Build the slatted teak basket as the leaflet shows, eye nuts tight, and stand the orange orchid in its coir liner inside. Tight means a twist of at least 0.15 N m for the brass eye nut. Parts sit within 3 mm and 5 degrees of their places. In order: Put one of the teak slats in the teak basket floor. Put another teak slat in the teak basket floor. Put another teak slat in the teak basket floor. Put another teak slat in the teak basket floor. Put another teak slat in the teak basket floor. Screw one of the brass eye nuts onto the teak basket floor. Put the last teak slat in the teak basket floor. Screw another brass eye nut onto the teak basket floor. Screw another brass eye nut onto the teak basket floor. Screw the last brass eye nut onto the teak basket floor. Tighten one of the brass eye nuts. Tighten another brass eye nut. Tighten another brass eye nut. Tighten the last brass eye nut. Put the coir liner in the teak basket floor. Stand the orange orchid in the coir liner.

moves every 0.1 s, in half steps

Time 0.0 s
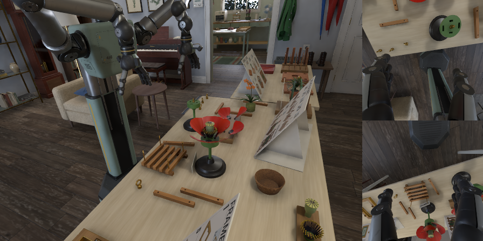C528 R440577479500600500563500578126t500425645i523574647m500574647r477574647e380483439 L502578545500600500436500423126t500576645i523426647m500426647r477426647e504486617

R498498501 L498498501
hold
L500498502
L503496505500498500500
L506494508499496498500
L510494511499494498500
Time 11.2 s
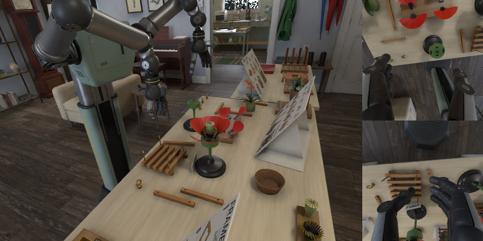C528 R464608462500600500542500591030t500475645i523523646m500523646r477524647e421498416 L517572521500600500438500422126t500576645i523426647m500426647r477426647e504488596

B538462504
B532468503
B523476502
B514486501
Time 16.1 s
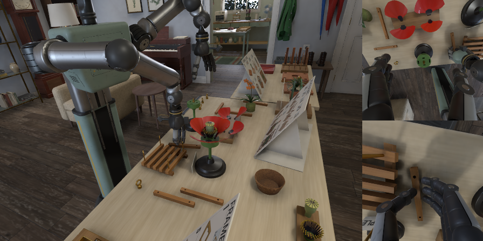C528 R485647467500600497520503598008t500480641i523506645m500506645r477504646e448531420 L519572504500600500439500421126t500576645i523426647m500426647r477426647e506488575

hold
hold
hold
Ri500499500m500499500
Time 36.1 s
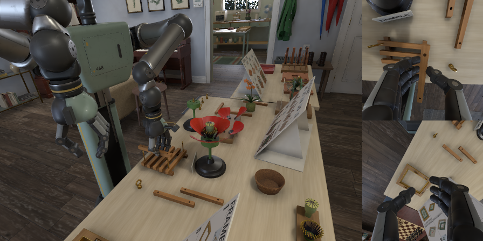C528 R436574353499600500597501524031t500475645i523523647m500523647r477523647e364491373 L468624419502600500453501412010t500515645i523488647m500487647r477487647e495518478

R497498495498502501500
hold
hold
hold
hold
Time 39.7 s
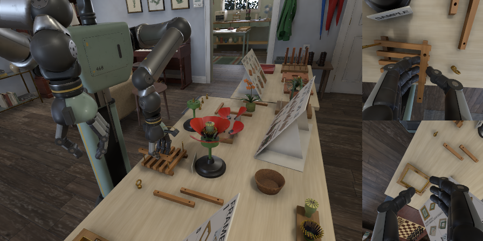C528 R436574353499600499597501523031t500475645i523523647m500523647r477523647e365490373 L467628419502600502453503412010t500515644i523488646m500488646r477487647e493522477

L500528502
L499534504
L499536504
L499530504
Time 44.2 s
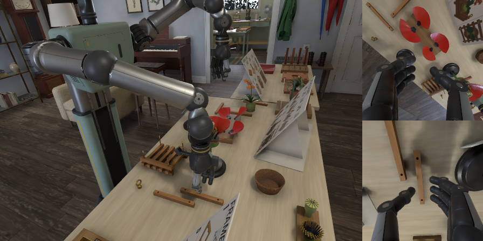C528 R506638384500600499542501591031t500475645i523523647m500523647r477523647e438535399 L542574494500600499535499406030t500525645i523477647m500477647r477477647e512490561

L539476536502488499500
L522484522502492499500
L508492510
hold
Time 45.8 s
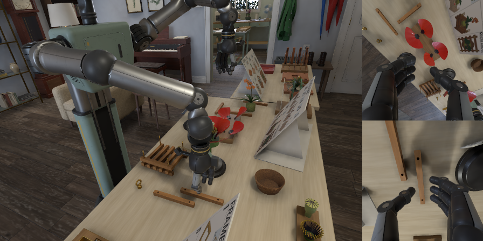C528 R506638383500600499542501591031t500475645i523523647m500523647r477523647e437534399 L548571499500600500542500409030t500525645i523477647m500477647r477477647e511490563

R494510499
R493522496
R493532496498500500500e505538512
R493536496e505542514
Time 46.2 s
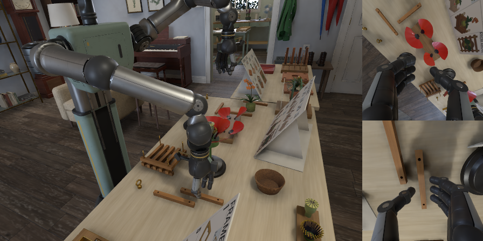C528 R505644383500600499542501591031t500475645i523523647m500523647r477523647e438538399 L548571499500600500542500409030t500525645i523477647m500477647r477477647e511490563

R494534499t500502500i500499500m500498500r500499500e507536516
R496522499t500505500i500495500m500494500r500495500e508524516
R496512501t500506500e507518514
R494504501t500506500i500495500m500494500r500495500e500512510
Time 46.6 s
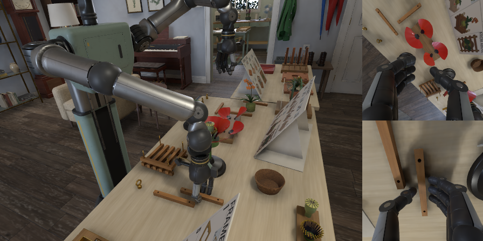C528 R505648382500600498542502591022t500479645i523519647m500519647r477519647e438543401 L548571499500600500542500409030t500525645i523477647m500477647r477477647e511490563

R494502501t500506500i500495500m500493500r500495500e502508509
Rt500506500i500495500m500494500r500495500
Rt500506500i500495500m500494500r500495500
Rt500506500i500495500m500493500r500494500
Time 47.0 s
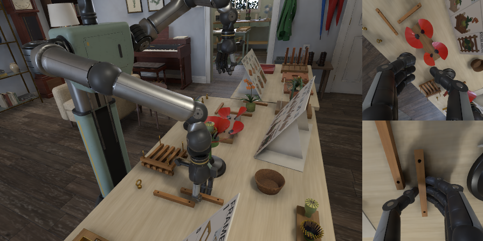C528 R505649382500600498542501591012t500484646i523514647m500514648r477515647e438543401 L548571499500600500542500409030t500525645i523477647m500477647r477477647e511490563

Rt500500499i500495500m500498499r500494500
Rt500506498i500498499m500496498r500498499
Rt500512495i500496498m500494497r500496498
Rt500518493i500494497m500492497r500494497
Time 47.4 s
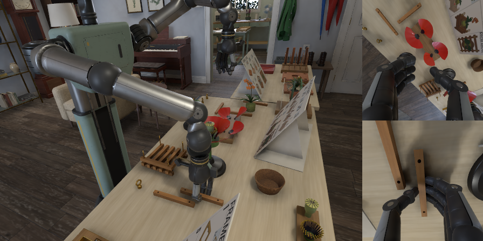C528 R505649382500600498542502591011t500485645i523513647m500513647r477513647e438543401 L548571499500600500542500409030t500525645i523477647m500477647r477477647e511490563

Rt500517492i500493497m500491497r500493497
Ri500492497r500492497
Rt500516493
R496498501
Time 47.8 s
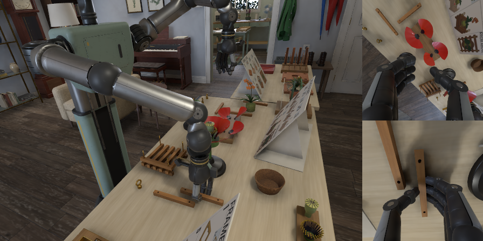C528 R505649382500600498542502591010t500486645i523513647m500513647r477513647e438543401 L548571499500600500542500409030t500525645i523477647m500477647r477477647e511490563

R496488501
R494472501
R475448500
R450430504502502499500
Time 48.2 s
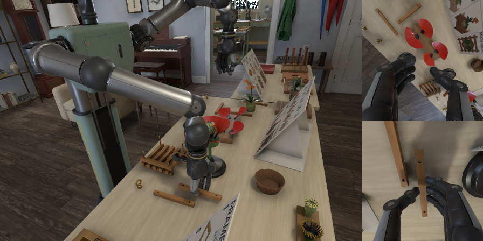C528 R502641382500600498542502591010t500486645i523513647m500513647r477513647e435538397 L548571499500600500542500409030t500525645i523477647m500477647r477477647e511490563

R426424519502504499500
R410432540502506499500
R413442562504504499500e427456442
R423446580504504501500
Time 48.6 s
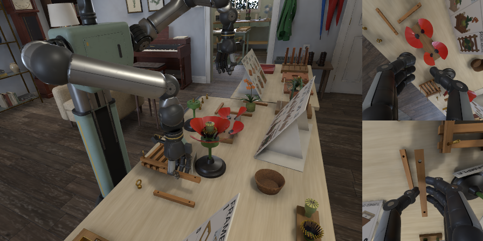C528 R484628392502600500545499589010t500486645i523513647m500513647r477513647e418526379 L547571499500600500542500409030t500525645i523477647m500477647r477477647e511490563

R436452596504504501500
R445458600
R457464605502502500500e506480508
R465470615502502500500e527464525
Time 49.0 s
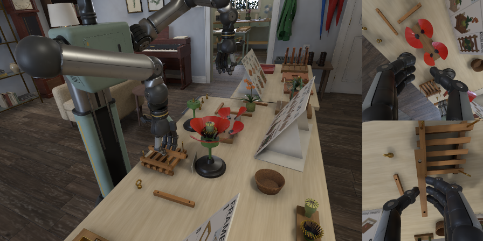C528 R474619415502600502547498588010t500486645i523513647m500513647r477513647e413521377 L548571499500600500542500409030t500525645i523477647m500477647r477477647e511490563

R474480617501502502500e545470537
R484484618501502502500e553488543
R497492616e560502549
R507502609
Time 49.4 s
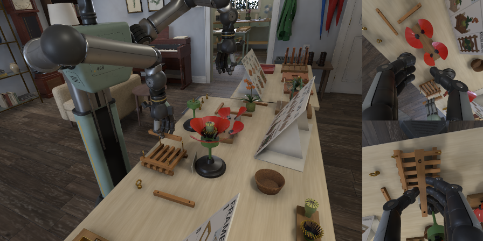C528 R473617440502600502548498587010t500486645i523513647m500513647r477513647e423517386 L548571499500600500542500409030t500525645i523477647m500477647r477477647e511490563

R515520584
R521534550
R513538524
R504528507
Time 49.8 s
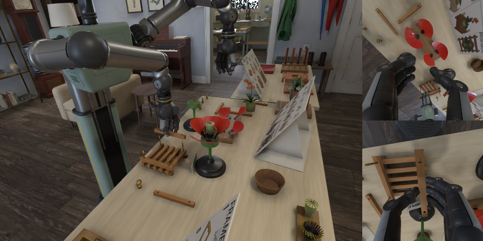C528 R476624450501600502548498587010t500486645i523513647m500513647r477513647e433522394 L548571499500600500542500409030t500525645i523477647m500477647r477477647e511490562

R498516500
hold
hold
hold
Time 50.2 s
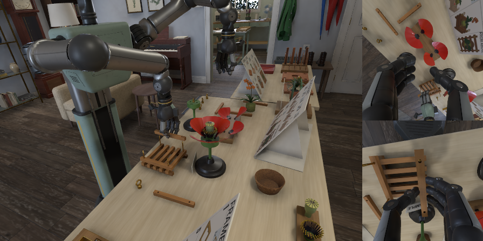C528 R476625450501600502548497587010t500486645i523513647m500513647r477513647e433523394 L548571499500600500542500409030t500525645i523477647m500477647r477477647e511490563

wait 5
R498498500
hold
R498498500
hold
hold
R499506498t500515494m500490496r500491496
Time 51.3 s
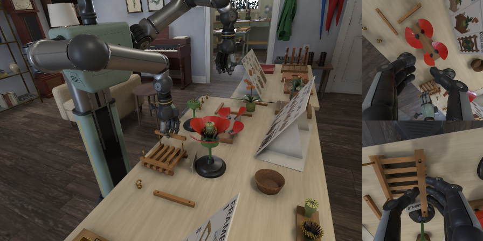C528 R476625450501600502548497588010t500486645i523513647m500513647r477513647e433523394 L548571499500600500542500409030t500525645i523477647m500477647r477477647e511490563

R499514498500498498500
R496514499
R496508499
R498506500
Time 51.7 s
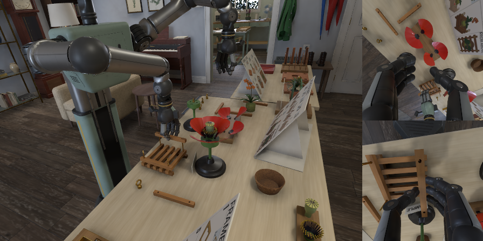C528 R476628450502600503547497588010t500485645i523513647m500513647r477513646e433525394 L548571499500600500542500409030t500525645i523477647m500477647r477477647e511490563

R498508500
hold
R498502500
hold
hold
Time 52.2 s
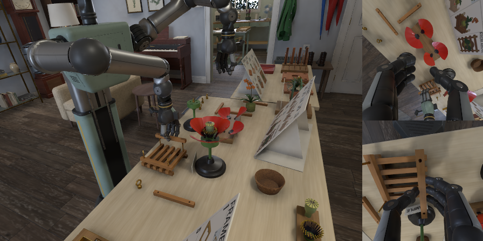C528 R476629450502600502547497588010t500485645i523513647m500513647r477512646e433526394 L548571499500600500542500409030t500525645i523477647m500477647r477477647e511490563

R498494500503498505500
R500486500506498510500
hold
R498496500
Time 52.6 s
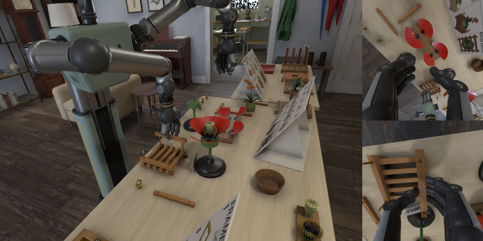C528 R477627450498600505547496588010t500485645i523513647m500513647r477513646e434525394 L548571499500600500542500409030t500525645i523477647m500477647r477477647e511490563

R496502499
R496504499
R498506500
R498508500
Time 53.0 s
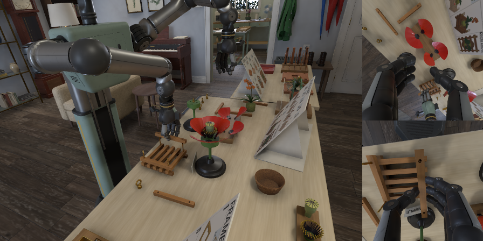C528 R477629450498600505547496588010t500485645i523513647m500513647r477513646e434526394 L548571499500600500542500409030t500525645i523477647m500477647r477477647e511490563

hold
Ri500491497r500493498
hold
hold
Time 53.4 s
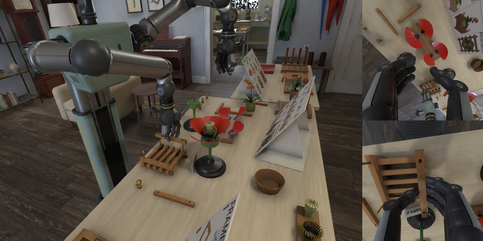C528 R477629450498600505547496588010t500485645i523513647m500513647r477513646e434527394 L548571499500600500542500409030t500525645i523477647m500477647r477477647e511490563

R496504501
R496510501
R498520500e505508505
R498530500
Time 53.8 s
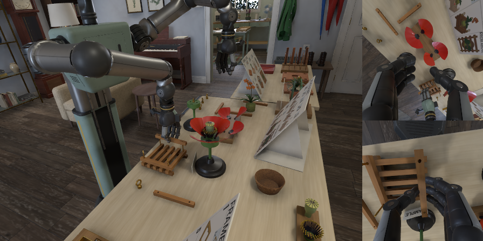C528 R477632450498600505547496588010t500485645i523513647m500513647r477513647e434528395 L548571499500600500542500409030t500525645i523477647m500477647r477477647e511490563

R498534500
R498536500
R496530499
R496524499
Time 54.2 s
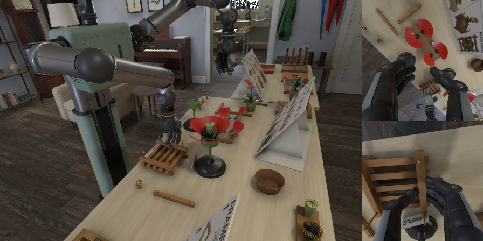C528 R477639450498600505547497588010t500485645i523513647m500513647r477513647e435533396 L548571499500600500542500409030t500525645i523477647m500477647r477477647e511490563

R498516500
R498510500
hold
hold
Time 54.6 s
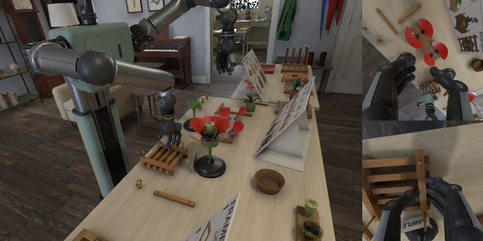C528 R477642450498600505547497588010t500486645i523513647m500513647r477513647e435534396 L547571499500600500542500409030t500525645i523477647m500477647r477477647e511490563

hold
Rt500511496i500493497m500493498r500494498
R496500499t500504499i500498499m500498499r500498499
Rt500499500i500501500m500501500r500501500
hold
Rt500499500r500501500
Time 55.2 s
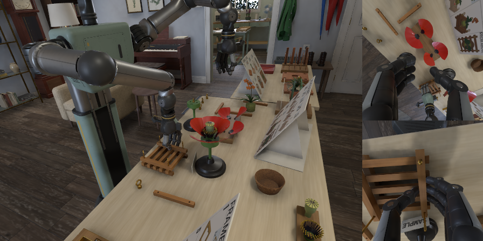C528 R477642450498600505547497588013t500485645i523515647m500515647r477515647e435534396 L548571499500600500542500409030t500525645i523477647m500477647r477477647e511490562

Rt500498500i500501500m500500499r500501500
Rt500496500i500503500m500503500r500503500
Rt500491500i500507499m500507499r500506500
Rt500488500i500508499m500509499r500509499
Rt500487500i500506499m500506499r500509499
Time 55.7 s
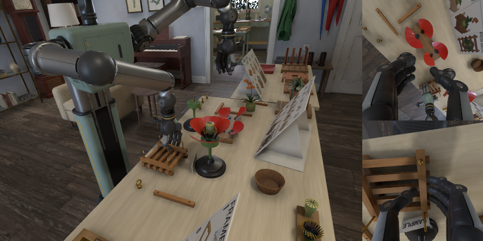C528 R477642450498600505547497588026t500478644i523522646m500521646r477521646e435534396 L548571499500600500542500409030t500525645i523477647m500477647r477477647e511490563

Rt500489500i500503500m500503500r500505500
R498498500r500501500
R498488500
R498472500
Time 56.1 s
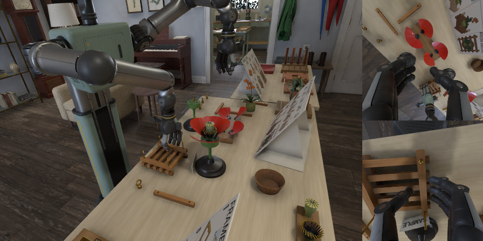C528 R477640449498600505547497588036t500470644i523523646m500523646r477524646e435534396 L548571499500600500542500409030t500525645i523477647m500477647r477477647e511490563

R495446495500498500500t500503500
R493422488498498500500t500505500e488446489
R491422459496496499500e475442476
R493436426496496499500e460450462
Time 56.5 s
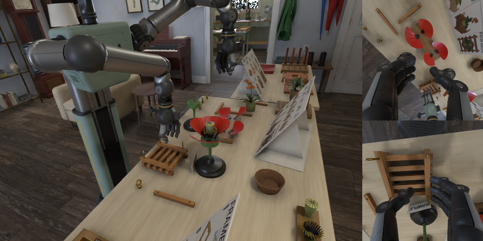C528 R476625443499600503545498589032t500474644i523523646m500523646r477524646e432524392 L548571499500600500542500409030t500525645i523477647m500477647r477477647e511490563

R497458399498496500500e452464458
R507476384498496500500
R512488381499496498500
R510496379497498497500
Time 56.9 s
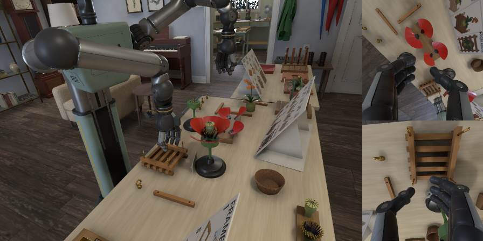C528 R478621418499600502542499591031t500475644i523523646m500523646r477524646e421518383 L548571499500600500542500409030t500525645i523477647m500477647r477477647e511490563

R510506381496498499500
R509516383e477506482
R506530386498498500500e483512486
R505542390499498498500e490522489
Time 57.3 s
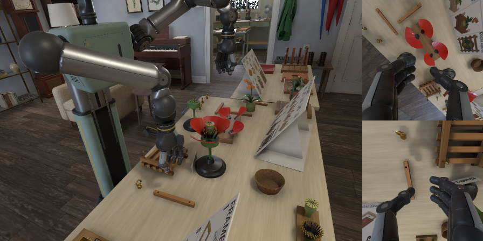C528 R480624395499600500541500591031t500475644i523523646m500523646r477524646e415519378 L548571499500600500542500409030t500525645i523477647m500477647r477477647e511490563

R504550415
R502552441
R499544471
R498532491
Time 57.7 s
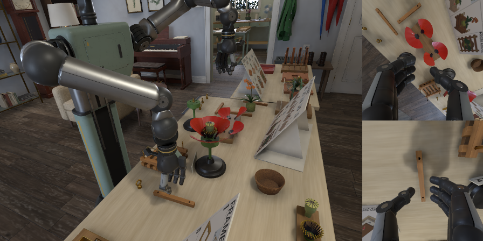C528 R480635381500600500541500591031t500475644i523523646m500523646r477524646e415525377 L548571499500600500542500409030t500525645i523477647m500477647r477477647e511490563

R498518500
R498506501498500500500
hold
hold
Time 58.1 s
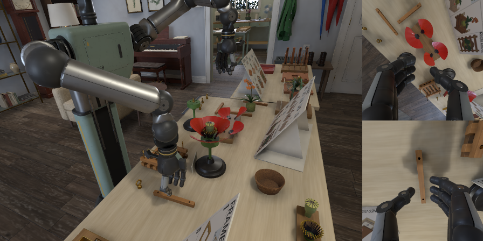C528 R480638381500600499540501591031t500475644i523523646m500523646r477524646e415527377 L548571499500600500542500409030t500525645i523477647m500477647r477477647e511490563

R498506500
R498514500
R496526499
R494536499
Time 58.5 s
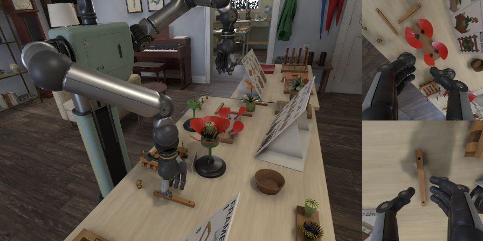C528 R480642381500600499540501591031t500475644i523523646m500523646r477524646e416529378 L548571499500600500542500409030t500525645i523477647m500477647r477477647e511490563

R494538499
R496532499i500499500m500499500r500499500
R498522500t500504500i500495500m500495500r500496500
R498512500
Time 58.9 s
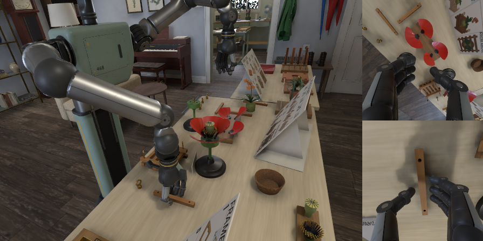C528 R480648381500600499540501591028t500476644i523521646m500521646r477522646e417534378 L548571499500600500542500409030t500525645i523477647m500477647r477477647e511490563

R498506501i500495500m500495500r500496500
Rt500504500i500495500m500495500r500496500
Ri500495500m500495500r500496500
Rt500504500i500495500m500495500r500496500
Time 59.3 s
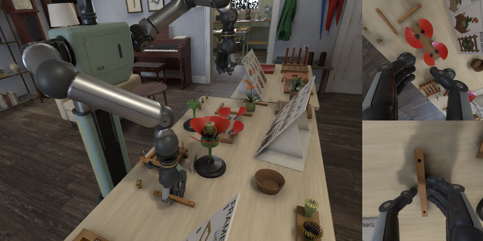C528 R480649381500600499540501591018t500480644i523516647m500515647r477517646e417535378 L548571499500600500542500409030t500525645i523477647m500477647r477477647e511490563

Ri500495500m500495500r500496500
Rt500504500i500495500m500495500r500496500
Ri500495500m500495500r500496500
Rt500499500i500495500m500499500r500496500
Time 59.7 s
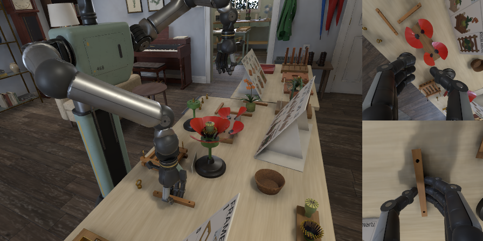C528 R480649381500600499540501591012t500482645i523511647m500512647r477513646e417534378 L548571499500600500542500409030t500525645i523477647m500477647r477477647e511490563

Ri500500499r500496500
Rt500499500i500501499m500501499r500495500
Rt500503499i500498499m500498499r500499500
Rt500509498i500494499m500495499r500498499
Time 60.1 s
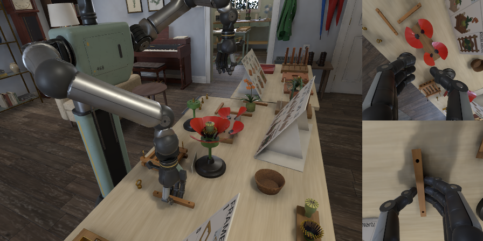C528 R480649381500600499540501591013t500480645i523511646m500511646r477511647e417534378 L548571499500600500542500409030t500525645i523477647m500477647r477477647e511490563

R498496501t500514495i500491498m500492498r500496498
R498484501t500515494i500491497m500492497r500494497
R495466503500496500500t500515494m500491497r500493497
R488438516500486498500e487452493
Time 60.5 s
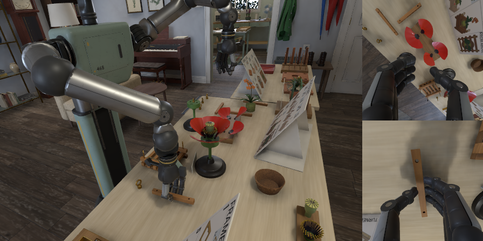C528 R480646381500600499539501592010t500482644i523509647m500510647r477511646e416532378 L548571499500600500542500409030t500525645i523477647m500477647r477477647e511490563

R480420534500474498500i500491497r500493497
R467416560500456500500
R458424581502440500500
R456434592502432500500
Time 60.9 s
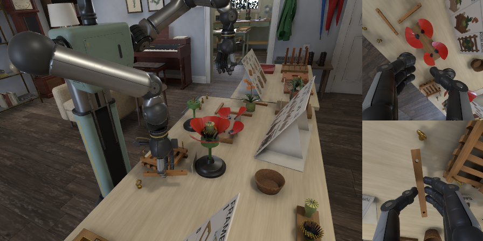C528 R473627396501600500503500600010t500482644i523509647m500510647r477511646e411518376 L547571499500600500542500409030t500525645i523477647m500477647r477477647e511490563

R457444597501428502500
R456456600501430502500e508454516
R456466607503430503500
R456476609503430503500
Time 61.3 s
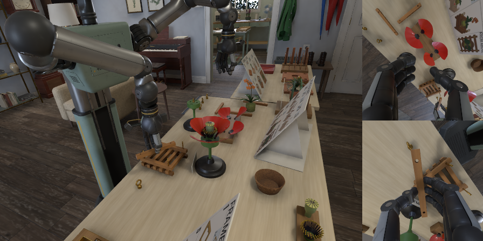C528 R464619418499600501452499588010t500482644i523509647m500510647r477511646e411508379 L548571499500600500542500409030t500525645i523477647m500477647r477477647e511490563

R458482609501430502500
R458490607501430502500
R465502596501438502500e548490540
R472524574502454500500e547506538
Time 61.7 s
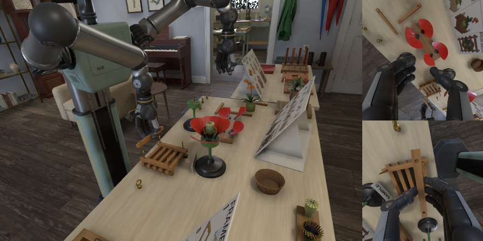C528 R456618440497600501417497555010t500482644i523509647m500510647r477511646e420505387 L548571499500600500542500409030t500525645i523477647m500477647r477477647e511490563

R484540543502474500500
R489540520502488500500
R495528505
R496514499
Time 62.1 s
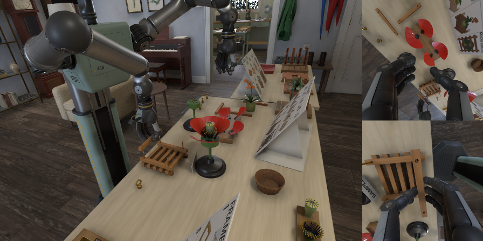C528 R455626444497600501412497548010t500482644i523509647m500510647r477511646e426510390 L548571499500600500542500409030t500525645i523477647m500477647r477477647e511490562

L496498501
Rt500514495i500491496m500491496r500494498
hold
hold
